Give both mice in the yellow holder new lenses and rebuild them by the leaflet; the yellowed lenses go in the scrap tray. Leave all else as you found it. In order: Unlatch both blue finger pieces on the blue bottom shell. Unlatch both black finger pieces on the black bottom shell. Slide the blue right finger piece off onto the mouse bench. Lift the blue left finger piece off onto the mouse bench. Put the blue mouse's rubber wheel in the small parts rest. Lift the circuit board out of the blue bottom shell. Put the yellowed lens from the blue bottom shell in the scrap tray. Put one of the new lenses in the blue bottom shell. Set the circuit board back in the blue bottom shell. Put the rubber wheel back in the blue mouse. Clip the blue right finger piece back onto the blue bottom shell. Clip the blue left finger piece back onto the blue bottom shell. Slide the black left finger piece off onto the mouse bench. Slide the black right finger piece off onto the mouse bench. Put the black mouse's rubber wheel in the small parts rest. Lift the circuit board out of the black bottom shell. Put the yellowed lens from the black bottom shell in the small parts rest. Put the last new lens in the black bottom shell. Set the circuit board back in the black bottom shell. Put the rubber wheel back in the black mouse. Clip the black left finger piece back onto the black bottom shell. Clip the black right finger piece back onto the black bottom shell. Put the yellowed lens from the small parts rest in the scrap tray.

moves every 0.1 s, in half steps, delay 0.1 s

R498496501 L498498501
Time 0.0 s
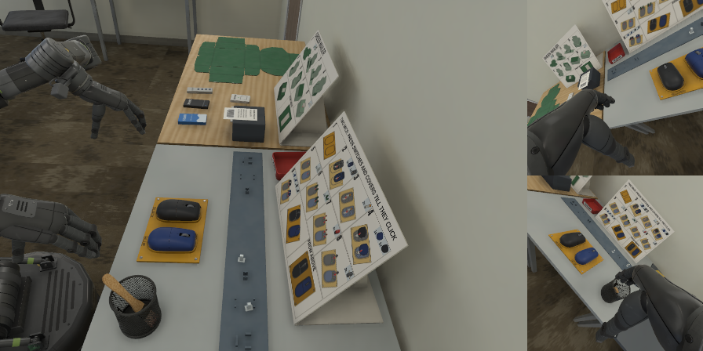C540 R422625343500600500594500534096t515488623i521606624m504606625r487607622l472604602e353616285 L415631442500600500406500467096t515512623i521394624m504394625r487393622l472396602e370608506

R496492502 L496492500
R494480501e496486497 L494478501e501498493
R493464499501500497500e495470496 L493462499501500497500e498490488
R493448499e497456495 L493448499e492478484
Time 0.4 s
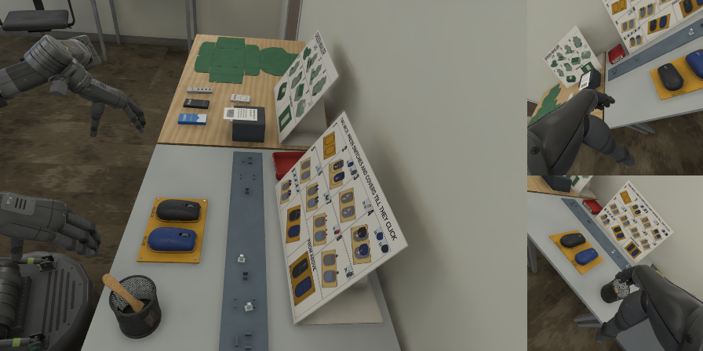C540 R421621342500600500594500534096t515488623i521606624m504606625r487607622l472604602e353613284 L415627442500600500406500467096t515512623i521394624m504394625r487393622l472396602e370607504

R494440501e507454496 L493442499e487468484
R496438502e511450499 L496440502e487466484
R499442503e502444499 L499444503e488464486
R499452503e492444497 L501452502e487466489
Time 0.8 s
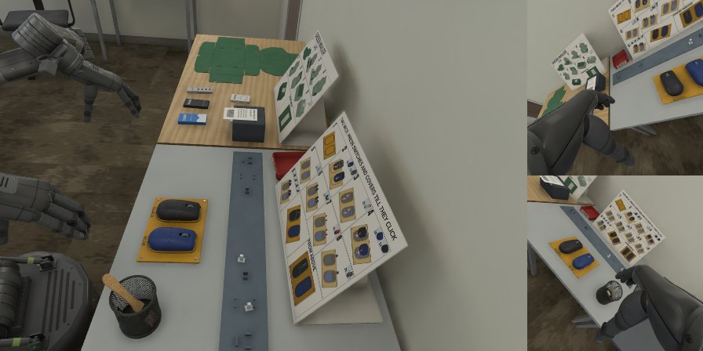C540 R421610342501600500594499534096t515488623i521606624m504606625r487607622l472604602e354603284 L414616441501600501406501467096t515512623i521394624m504394625r487393622l472396602e367600502

R499454503e487442498 L498456501e487468489
R498456501e486442496 L498458501e488468490
R498456501e485438497 L496458502e488468490
R499458503e485438497 L499460503e488468490
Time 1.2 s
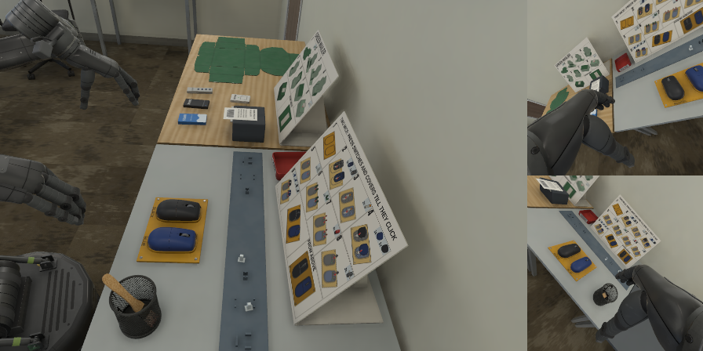C540 R421602342501600500594499534096t515488623i521606624m504606625r487607622l472604602e352594283 L414608441501600500406501467096t515512623i521394624m504394625r487393622l472396602e365595500

R500454504e486432498 L499456503e489468488
R499452503e484430499 L499454503e489468488
R501454502e487432500 L498456501e491470487
R501456502500500500500e488436499 L499460503e493476486
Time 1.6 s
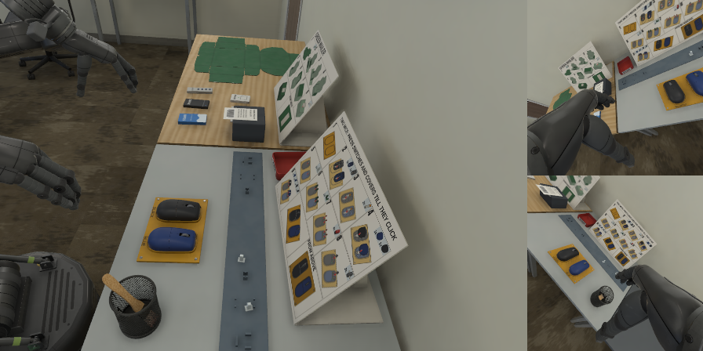C540 R421594342500600500594499534096t515488623i521606624m504606625r487607622l472604602e348580283 L414600441501600500406501467096t515512623i521394624m504394625r487393622l472396602e363589498

R502464504e493442499 L501466502498500501500e493480486
R500476504e495458498 L501478502e495492487
Re497482499 L501492502e501506488
R499498503 L499500503e504512491
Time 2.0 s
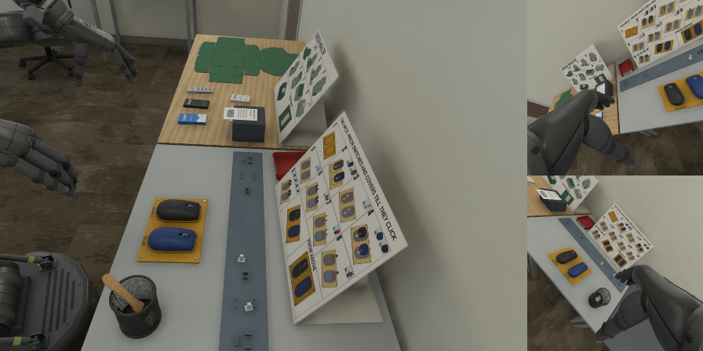C540 R421588343500600500594500534096t515488623i521606624m504606625r487607622l472604602e346568283 L415594441500600500406500467096t515512623i521394624m504394625r487393622l472396602e361585496

R501496502500500500500
hold
hold
hold
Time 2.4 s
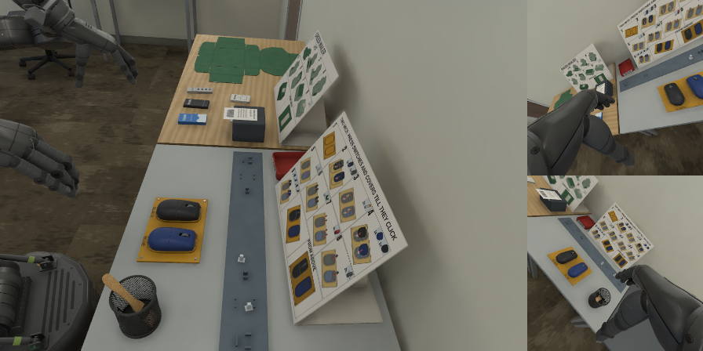C540 R422588343500600500594500534096t515488623i521606624m504606625r487607622l472604602e346567283 L415595442500600500406500467096t515512623i521394624m504394625r487393622l472396602e361587495

B503499498
B511495492
B522490484
L509502500501500502500 B533485477
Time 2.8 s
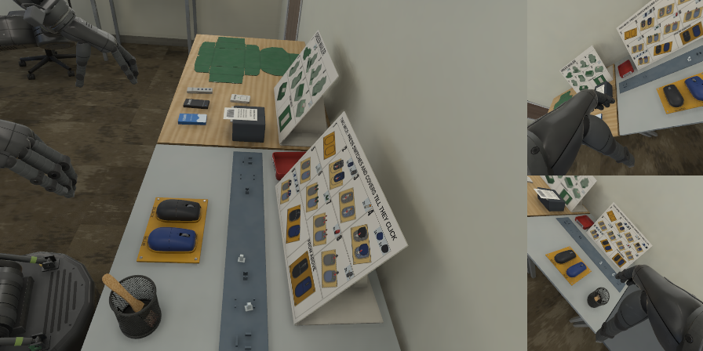C540 R422587341501600500595499532096t515488623i521606624m504606625r487607622l472604602e347567283 L417594440501600500405501468096t515512623i521394624m504394625r487393622l472396602e364587494

B543481471
B550477466
B554475462
B558473459
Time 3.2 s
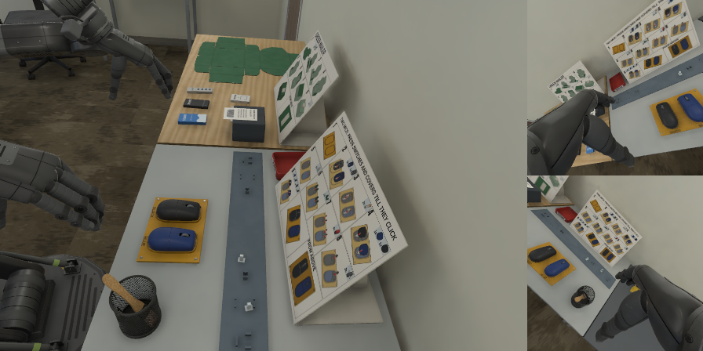C540 R438588327500600500597500523096t515488623i521606624m504606625r487607622l472604602e355567277 L442595426500600500403500477096t515512623i521394624m504394625r487393622l472396602e390586486

B560472458
B557473460
B554475462
B550477465
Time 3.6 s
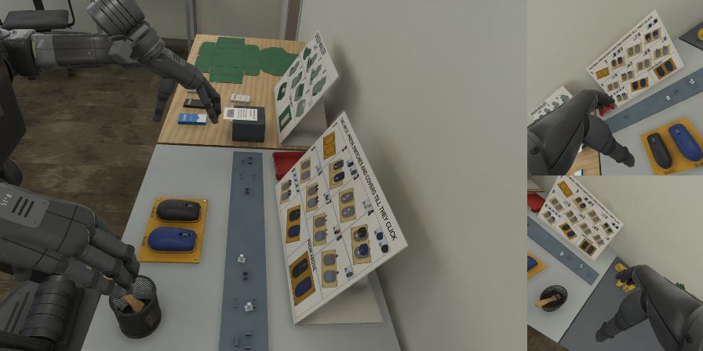C540 R457588304500600500600500510096t515488623i521606624m504606625r487607622l472604602e368567265 L474595402500600500400500490096t515512623i521394624m504394625r487393622l472396602e434586467

R493496504 B542481470
B533485477
B523490484
B512495492
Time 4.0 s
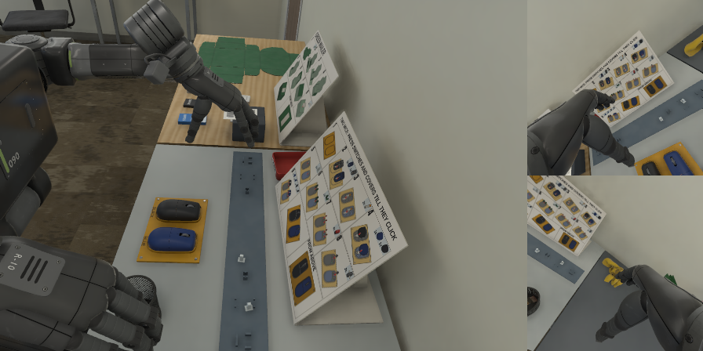C540 R465589292500600500600500503096t515488623i521606624m504606625r487607622l472604602e373567260 L488595388500600500400500497096t515512623i521394624m504394625r487393622l472396602e452586457

hold
hold
hold
hold
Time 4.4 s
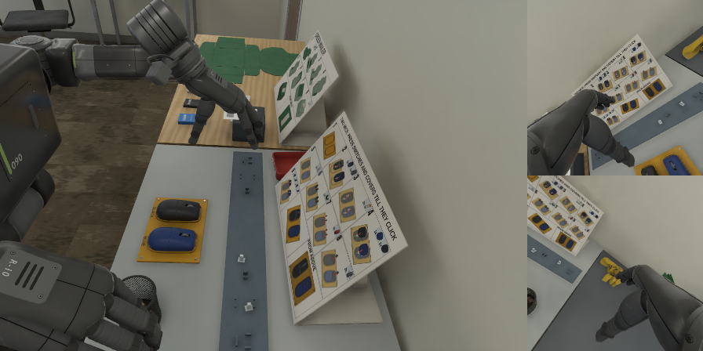C540 R464588291500600500600500502096t515488623i521606624m504606625r487607622l472604602e374567258 L489594387500600500400500498096t515512623i521394624m504394625r487393622l472396602e456586455

hold
hold
hold
L496496505
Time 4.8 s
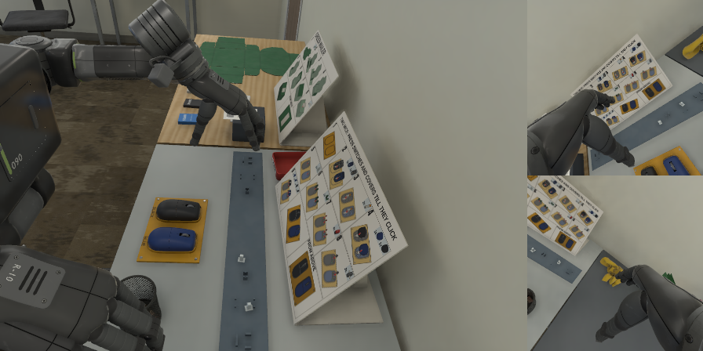C540 R465588291500600500600500502096t515488623i521606624m504606625r487607622l472604602e374567258 L490595387500600500400500498096t515512623i521394624m504394625r487393622l472396602e456586454

hold
hold
L498500505
L498508517500508500500e498498526
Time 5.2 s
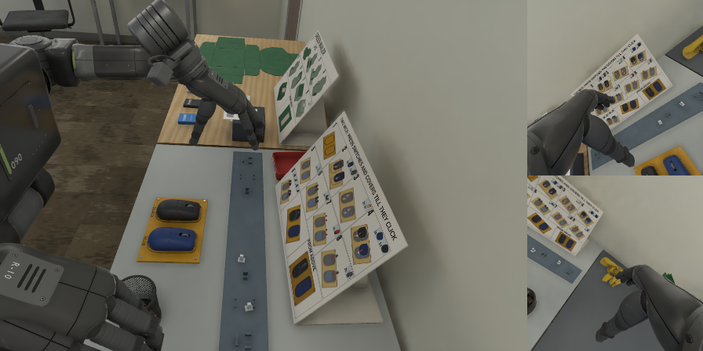C540 R465588291500600500600500502096t515488623i521606624m504606625r487607622l472604602e374567258 L489595387500600500400500498096t515512623i521394624m504394625r487393622l472396602e456586455

L494518532500516500500e494498557
L491528557500528500500e487500591
L490538571500534500500e475504612
L490544580498538501500e466512620
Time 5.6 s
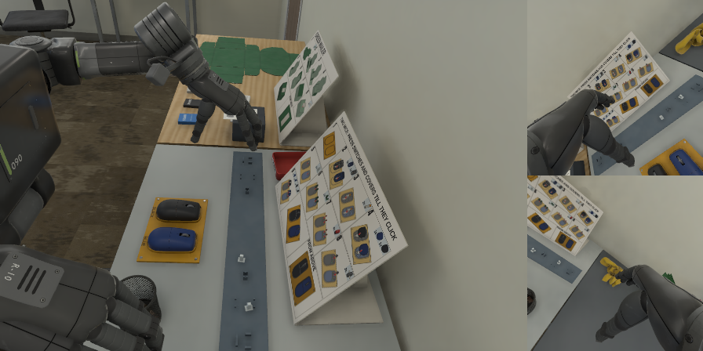C540 R465588291500600500600500502096t515488623i521606624m504606625r487607622l472604602e374567258 L488600396500600501401500514096t515512623i521394624m504394625r487393622l472396602e453587471

L488546581498540501500e458530614
L487546579498542501500e454544601
L489546578500542500500e450550590
L489546578500540500500e444554583
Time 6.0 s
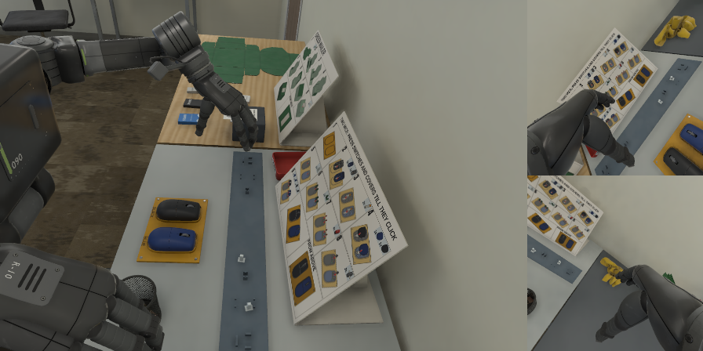C540 R465588291500600500600500502096t515488623i521606624m504606625r487607622l472604602e374567258 L486608410500600500408500538096t515512623i521394624m504394625r487393622l472396602e446591487

L488546581500540500500e441552576
L488544581498540501500e434542573
L490546580500540500500
L490546580500540500500
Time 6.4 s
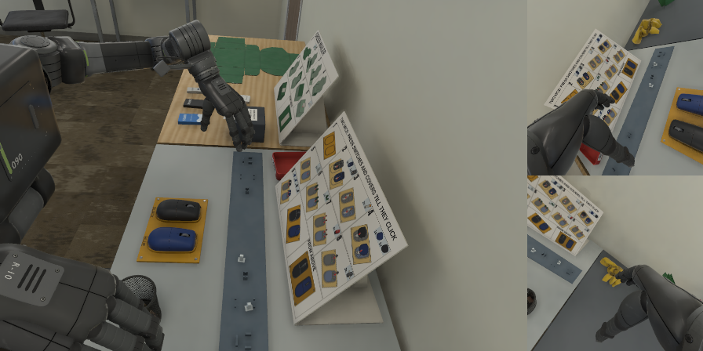C540 R465588291500600500600500502096t515488623i521606624m504606625r487607622l472604602e374567258 L484618425500600500422500562096t515512623i521394624m504394625r487393622l472396602e435601503

L490546580500540500500
L489544578500538500500
L491542573500536500500
L494534557500530500500
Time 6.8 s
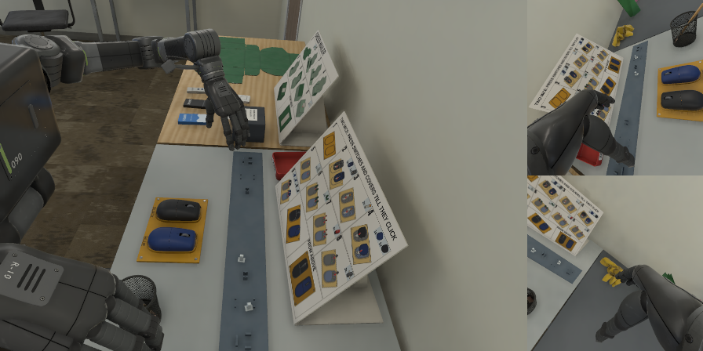C540 R465588291500600500600500502096t515488623i521606624m504606625r487607622l472604602e374567258 L482628442500600500443500582096t515512623i521394624m504394625r487393622l472396602e419606515

L495522539500520500500
L499510519
L498502505
hold
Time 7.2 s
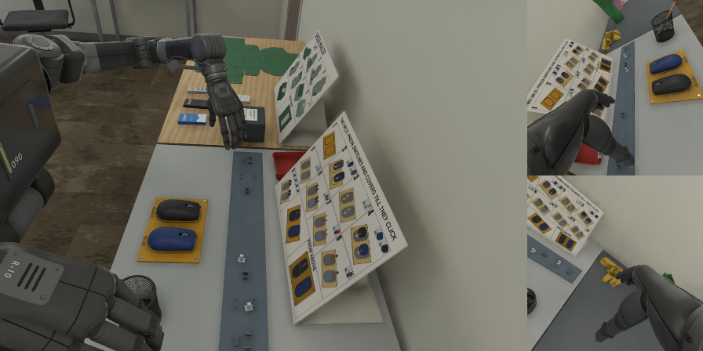C540 R465588291500600500600500502096t515488623i521606624m504606625r487607622l472604602e374567258 L481631447500600500451501587096t515512623i521394624m504394625r487393622l472396602e416607517

hold
hold
R499498503
R499500507504500500500
R502502517512502501500
